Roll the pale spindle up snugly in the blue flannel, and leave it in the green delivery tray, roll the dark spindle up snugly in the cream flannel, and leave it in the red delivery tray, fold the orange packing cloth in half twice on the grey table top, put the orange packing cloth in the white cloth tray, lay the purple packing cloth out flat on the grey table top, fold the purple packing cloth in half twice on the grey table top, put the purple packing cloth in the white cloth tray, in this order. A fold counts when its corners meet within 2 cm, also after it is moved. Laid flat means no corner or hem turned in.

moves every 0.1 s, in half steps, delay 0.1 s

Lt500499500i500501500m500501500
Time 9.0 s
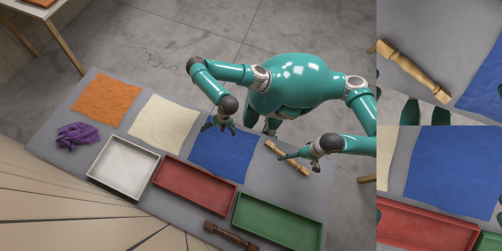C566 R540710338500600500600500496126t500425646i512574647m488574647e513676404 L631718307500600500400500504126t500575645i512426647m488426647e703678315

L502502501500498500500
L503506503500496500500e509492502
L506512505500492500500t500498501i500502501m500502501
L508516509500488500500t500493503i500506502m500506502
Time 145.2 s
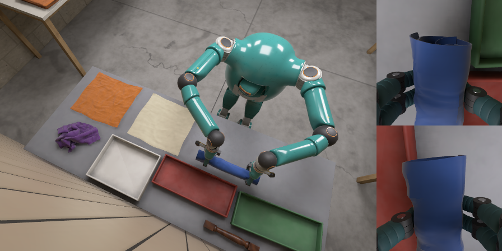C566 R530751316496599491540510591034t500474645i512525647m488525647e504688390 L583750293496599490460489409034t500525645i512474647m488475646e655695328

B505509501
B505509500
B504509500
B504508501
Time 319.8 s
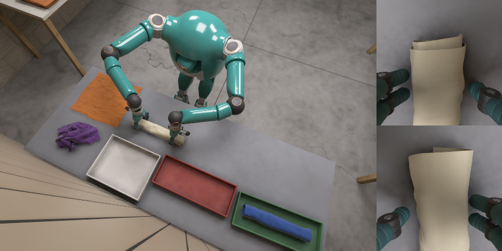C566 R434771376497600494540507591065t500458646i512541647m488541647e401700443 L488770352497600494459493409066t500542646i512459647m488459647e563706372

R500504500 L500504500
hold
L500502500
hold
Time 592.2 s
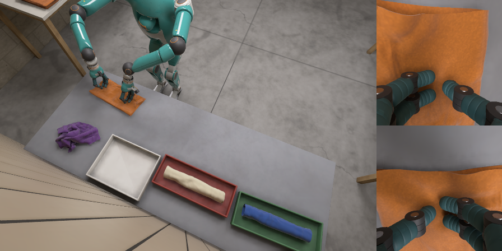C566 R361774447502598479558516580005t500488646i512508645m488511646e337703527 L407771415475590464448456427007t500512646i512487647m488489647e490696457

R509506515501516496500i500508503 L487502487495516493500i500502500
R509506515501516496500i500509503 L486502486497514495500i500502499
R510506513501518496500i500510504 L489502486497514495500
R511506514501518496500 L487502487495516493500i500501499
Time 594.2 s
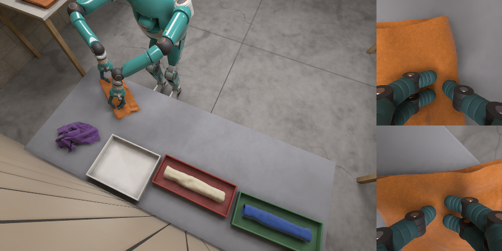C566 R373773457502598479594506534007t500488646i512514648m488511646e333703531 L393771405475590464411464472006t500512646i512489647m488489646e472701461

L500502500
Ri500505502
hold
Ri500504502
R502504501
Ri500504502 L498504499m500499501
Ri500504501
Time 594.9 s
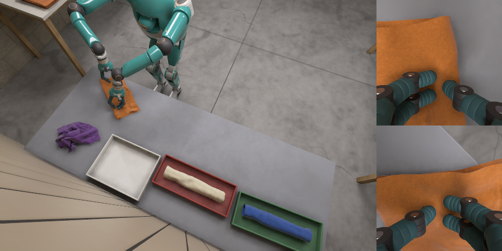C566 R374773457502598479594505534007t500488646i512513648m488511646e333703531 L393771405475590464411464472006t500512646i512489647m488490646e471701461

Ri500503501
hold
hold
Ri500502501 Lm500497502
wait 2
R500504500500502500500i500502500 Lm500496501
R503506500501504498500i500501500 L497502497498502499500
R504504501500506497500 L494502495497506497500
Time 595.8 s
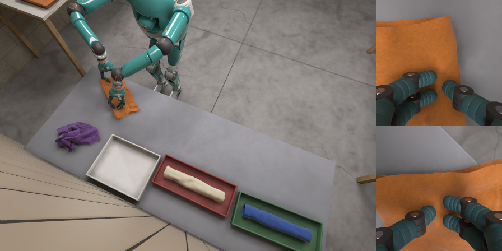C566 R374774457502598479594505534007t500488646i512512647m488511646e333703531 L393771405475590464411464472005t500512646i512489647m488490647e471702461

R507504501501508496500 L491502495497508497500
R510504500501510496500 L488502496495510496500
R513504500502510494500 L487502494495510496500m500497501
R514504501501512493500 L485500493494512498500
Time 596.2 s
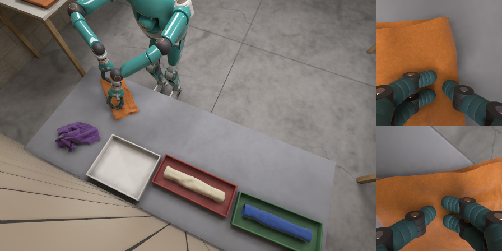C566 R375774458503598480596502528006t500488646i512510646m488511646e333703531 L392771404474590464409465478006t500512646i512489647m488489647e469702462

R514504501501514493500i500503502 L487500494493512497500
R514504501501514493500 L485500496493512497500m500498501
R514504501501512493500 L485500496494512495500
R514504501501512493500i500504502 L487500494495512496500m500499501
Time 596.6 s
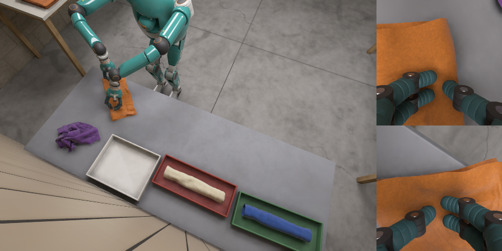C566 R378774458506598480598498518005t500488646i512510646m488511646e334704530 L389771403474589462407467488007t500512646i512489647m488488647e466703463

R514504501503514493500i500505502 L487500497494512498500
R516504500503514493500 L487500497494512498500
R516504500501512493500i500505502 L487500497493512497500m500501500
R516504500501512493500 L487500497493512497500
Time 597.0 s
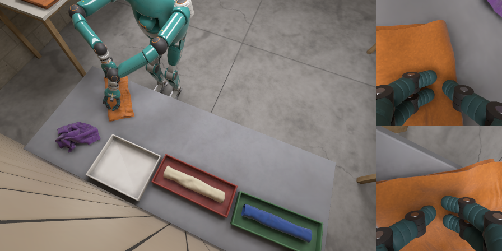C566 R381774458509598480599492509006t500488646i512510647m488511646e334705530 L386771402472588461405469497007t500512646i512489647m488487647e463704465

R516504500501514493500t500500499 L487500500494512495500
R517502501503514493500 L487500500495512496500
R519502502503512493500 L487500500494512498500m500501499
R517502501501512493500 L489502501494512498500
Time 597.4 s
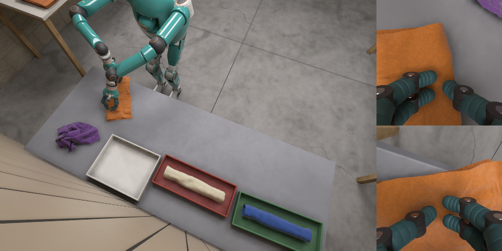C566 R384774458512597480599487499006t500489645i512512647m488511646e335706529 L383770402472587459404472507006t500512646i512489647m488488647e461704466

R516502500501514493500t500499501 L489502501495512496500
R516500500501514493500i500502500 L487502503494512495500
R518500499501512493500 L487502503493512497500
R518502499501512493500t500499501i500498499 L487504503494514498500
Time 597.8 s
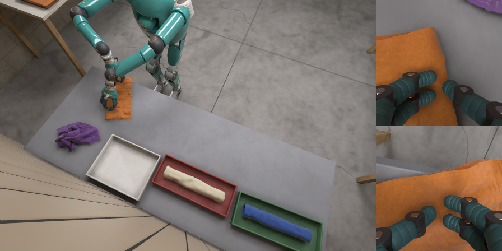C566 R388774458515597479598482489007t500488645i512514648m488511646e335707529 L381771402470586458405475517006t500512646i512489647m488489646e459705467

R518502499502514494500i500497499 L489504504495512496500
R517502501502514494500 L491504505495512496500
R519502502502512491500 L491504505495512496500
R520502501502512491500 L492504507494512495500
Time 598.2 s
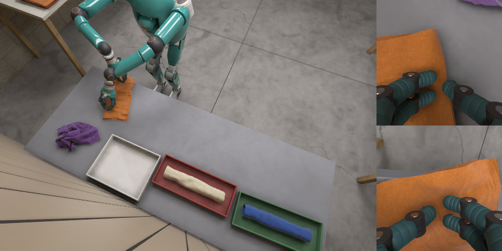C566 R392774458517596478595478479006t500488646i512512647m488511646e336708528 L378771403468585458406479527006t500512646i512489647m488489646e458706468

R520500501501512493500 L491504508493512497500
R518500499501514493500 L491504508494512498500m500499501
R517500498501514493500 L491504508495512496500
R518500499502512494500t500499500 L491504508495512496500
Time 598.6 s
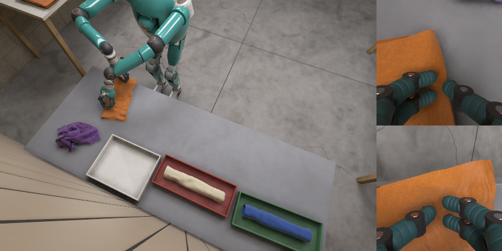C566 R396774458520595477592473470006t500488646i512511647m488511646e337709528 L376771405467584457409483536005t500512646i512489647m488490646e458705468

R518500499502512494500 L491504511495512496500
R517500498501512493500 L492504509494512498500m500498502
R517502498501512493500 L491504511494512498500
R517502498501512493500 L493506512495512496500
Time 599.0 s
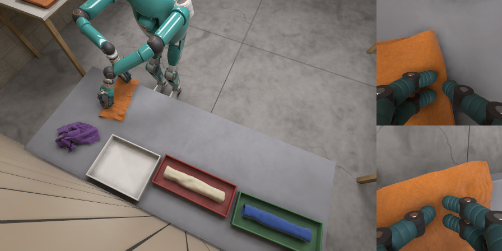C566 R399774458522595476588470462007t500487646i512511647m488511646e338710527 L375771406466583456411487544005t500512646i512489647m488490646e458705467

R517500498502510494500 L494506511497510497500
R511500499502508494500 L495508509497508497500m500498501
R508500499501506496500 L497508507498506499500
R504502498500504497500t500501500 L498506506498504499500
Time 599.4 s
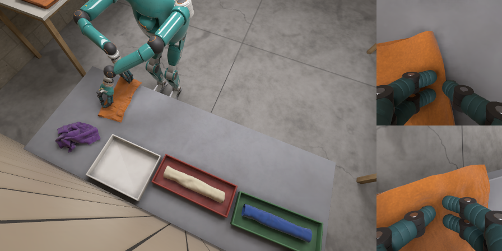C566 R403774458525594475582466455007t500487646i512511647m488511646e339712527 L373771408464582456415491552006t500512646i512489647m488489647e459704467

R501502498500502500500
Lm500499500
hold
hold
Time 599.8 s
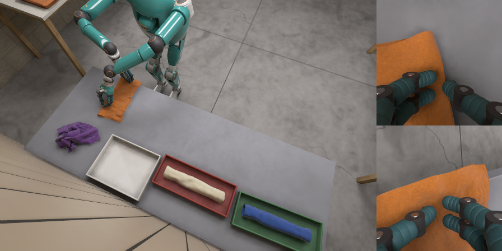C566 R404774458525593475581465453006t500488645i512511647m488511646e339712527 L373771409464582455416492554006t500512646i512489647m488489647e459704467

R500498500t500499500
R498494499
R498492499
R497490497
R497490497
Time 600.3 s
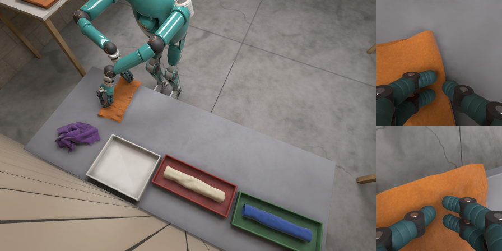C566 R403772457525593475581466453006t500488645i512511647m488511646e339711526 L373771409464582455416492554006t500512646i512489647m488489647e459704467

R495490496500498500500
R494494495499494502500
R491496492497490503500
R491498492499488504500
